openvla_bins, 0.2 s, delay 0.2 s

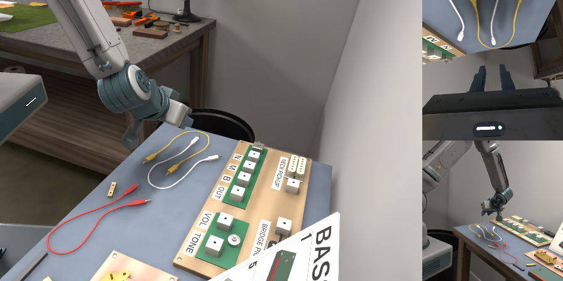R -69 -50 700, 35 17 92, -85 -35 39, 26. Camera 474, 7 -82 -57

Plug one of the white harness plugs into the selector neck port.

134 135 153 127 124 125 60
